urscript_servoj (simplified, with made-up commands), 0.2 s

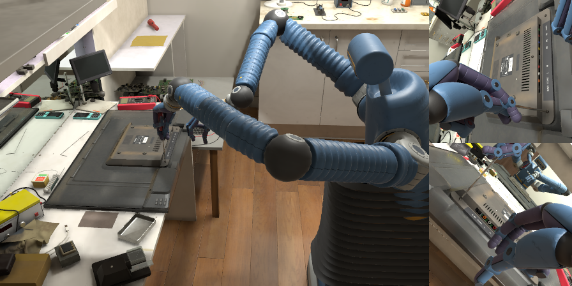R joints 141 31 -117 120 48 -63 98, 766 -14 87, 34 5 -94, 93 13 34, 35, tips 15 17 144, 24 66 142, 7 66 142, -8 32 70. L joints 137 37 -108 93 100 -53 3, 871 120 172, 15 12 -98, -65 76 0, 0, tips 17 -51 143, 24 -36 140, 6 -46 142, -9 -36 58. Torso joints 117. Camera 533 1428 952, 10 -85 -52, -99 -10 -3
right: servoj([2.4660, 0.5445, -2.0478, 2.0901, 0.8429, -1.0950, 1.7024])
right: rq_move(179)
right: set_thumb([0.015, 0.017, 0.144])
right: set_index([0.024, 0.066, 0.142])
right: set_middle([0.007, 0.066, 0.142])
right: set_ring([-0.008, 0.032, 0.070])
left: servoj([2.3980, 0.6536, -1.8794, 1.6234, 1.7437, -0.9218, 0.0483])
left: rq_move(255)
left: set_thumb([0.017, -0.051, 0.143])
left: set_index([0.024, -0.036, 0.140])
left: set_middle([0.006, -0.046, 0.142])
left: set_ring([-0.009, -0.036, 0.058])
set_torso([0.117])

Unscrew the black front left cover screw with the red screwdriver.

right: servoj([2.4665, 0.5441, -2.0473, 2.0905, 0.8435, -1.0963, 1.7029])
right: set_ring([-0.008, 0.031, 0.070])
left: servoj([2.3973, 0.6516, -1.8755, 1.6174, 1.7535, -0.9324, 0.0382])
left: set_thumb([0.016, -0.075, 0.134])
left: set_index([0.018, -0.028, 0.135])
left: set_middle([0.004, -0.025, 0.130])
